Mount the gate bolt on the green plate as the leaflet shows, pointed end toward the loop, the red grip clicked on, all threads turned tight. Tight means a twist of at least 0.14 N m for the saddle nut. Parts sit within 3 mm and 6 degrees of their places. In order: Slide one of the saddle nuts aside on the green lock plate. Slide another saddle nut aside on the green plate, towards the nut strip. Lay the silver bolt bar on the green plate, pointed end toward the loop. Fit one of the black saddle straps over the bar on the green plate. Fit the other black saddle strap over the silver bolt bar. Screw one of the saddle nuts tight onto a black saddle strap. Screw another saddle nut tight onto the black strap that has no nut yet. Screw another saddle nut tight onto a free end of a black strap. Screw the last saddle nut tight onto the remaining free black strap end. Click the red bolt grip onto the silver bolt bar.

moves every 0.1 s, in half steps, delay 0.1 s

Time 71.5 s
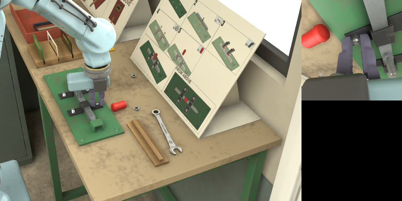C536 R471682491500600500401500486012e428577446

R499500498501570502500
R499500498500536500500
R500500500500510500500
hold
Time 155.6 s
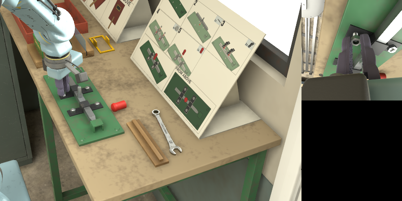C536 R445680499500600500548500588012e427575440

hold
hold
R498502501501532502500
R496502502501566502500
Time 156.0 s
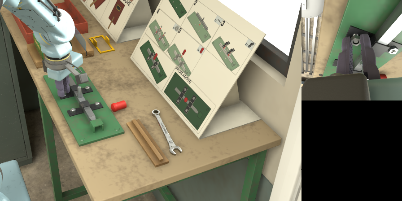C536 R445681499500600500550500587012e427575441

R497502503500588500500
R497502503501600502500
R498502505501604502500e483500512
R498502505500604500500
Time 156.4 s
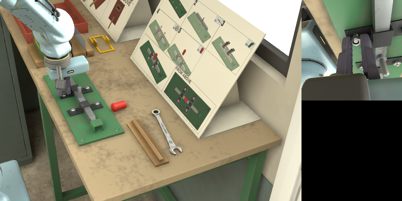C536 R444681500500600501593500536012e425575442

R500502504500606500500
R500502504501606502500
R502502505501608502500
R502502505499608503500
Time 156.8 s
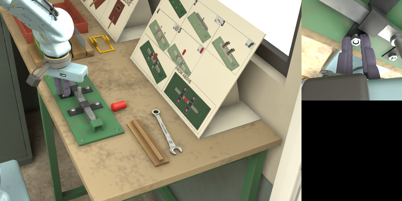C536 R444681501500600500591500458012e422575444

R503502503499608503500
R503502503501610502500
R505502502501610502500
R504502500501608502500
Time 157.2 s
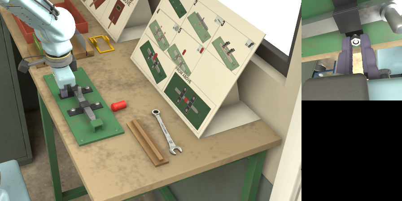C536 R445681502500600500531500405012e419576446

R506502499501610502500
R505502498501612502500e479504511
R505502498501610502500
R505502496501610502500
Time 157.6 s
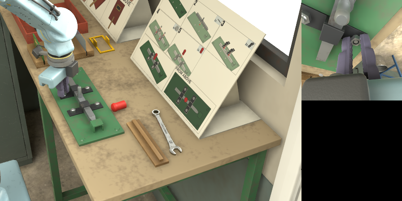C536 R446681502500600500451500413012e416577448

R502502495501610502500
R502502495501610502500
R502502495501600502500
R500502496500586500500
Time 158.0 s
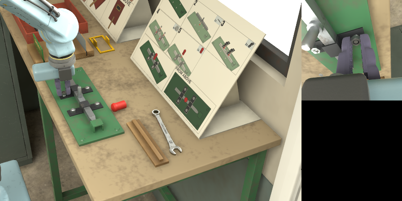C536 R447681501500600500403500476012e412577450

R500502496500556500500
R499502498
R500502500500504500500
hold
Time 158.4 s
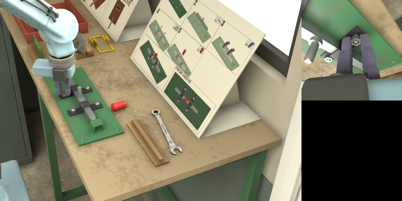C536 R447681501500600500400500510012e409578451

R500502500500498500510
R502500499500498500505
hold
R503494501500474500500
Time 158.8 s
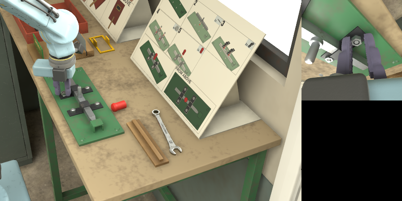C536 R447681500500600500400500510017e409578451

R502486504500438500500
R500486504500412500500
R496494506500396500500
R494498507500390500500
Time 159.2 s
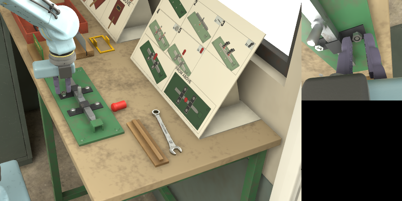C536 R447679501500600500408500461017e412577448

R493498505499386498500
R493500503499386498500
R491502504500386500500
R493500503500390500500
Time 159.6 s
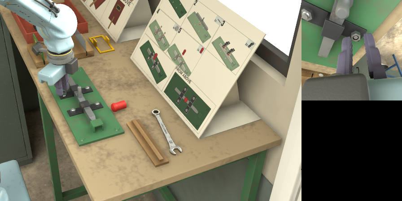C536 R446679502500600500469500405017e416576446

R492500501499390498500
R493500499499392498500
R494500496500394500500
R493500494500394500500
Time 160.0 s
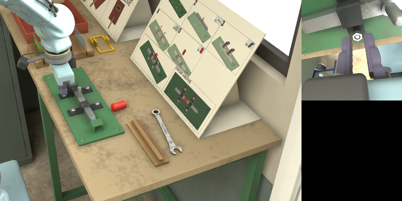C536 R444679502500600500549500413017e419576445

R493500494499392498500
R495500493499394498500e503498492
R499500492500396500500e503498492
R499500494500396500500
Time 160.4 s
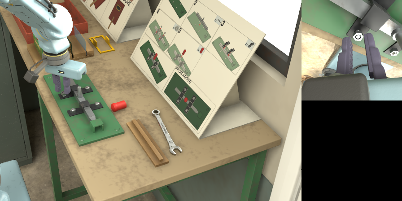C536 R443679501500600500597500475017e421575443

R504500494499398498500
R504500494499396498500
R504502494500400500500
R504508494500410500500
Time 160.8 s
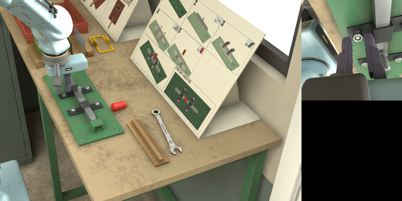C536 R444679500500600500586500551017e423575441

R505512496500430500500
R504510498500462500500
R503504501500488500483
R501500502
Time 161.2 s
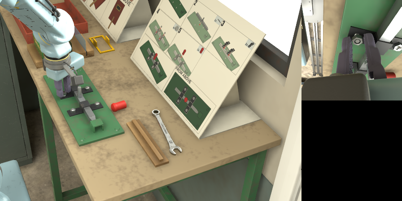C536 R445681499500600500558500582017e425575441

R502500504500512500500
R499500503500542500500
R497500503500572500500
R497500503501592502500
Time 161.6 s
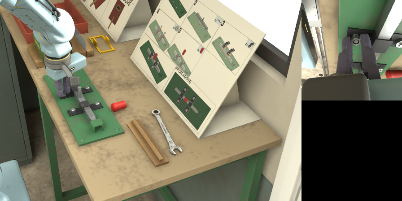C536 R445681499500600500574500568012e425575442

R498500505501600502500
R498500505500604500500
R500500504500606500500
R501500506500608500500
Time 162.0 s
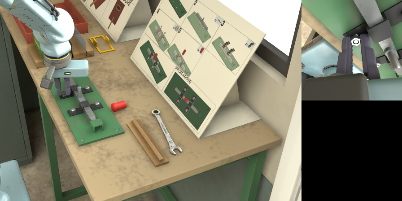C536 R444681501500600500600500499012e423576443

R502500505500606500500e481502513
R503500503501608502500
R503500503501608502500
R505500502501608502500
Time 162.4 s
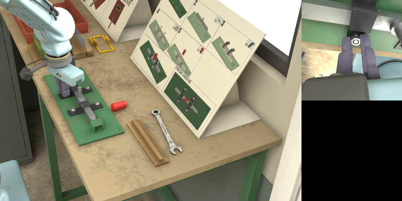C536 R445681502500600500568500427012e420576445

R505500502500608500500
R504500500501608502500
R505500498501610502500
R505500498501610502500
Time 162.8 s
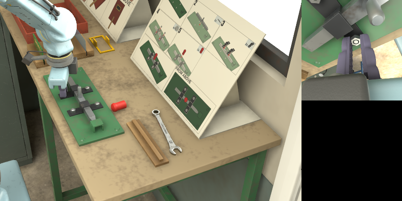C536 R446681502500600500493500400012e417576447

R505500496501612502500
R505500496501612502500e476502510
R502500495501610502500
R501500493501612502500
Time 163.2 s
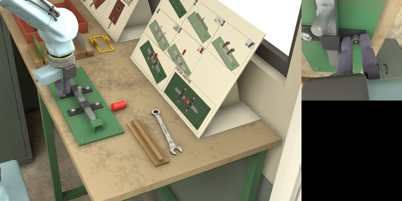C536 R447681502500600500421500439012e413577449

R501500493501602502500
R499500494500588500500
R498500496498556501500
hold
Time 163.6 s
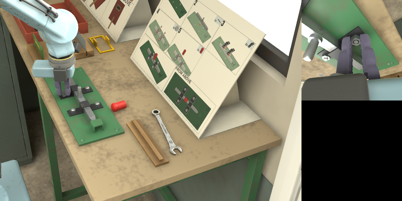C536 R447681501500600500400500506012e408578451

hold
R501498497500500500510
R504498498500494500505
R503492501500464500500
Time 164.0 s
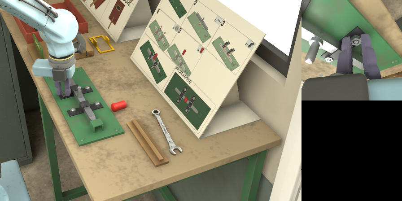C536 R447681500500600500400500509016e408578451

R501490506500430500500
R498492505500406500500
R496496506500392500500
R494498507500388500500
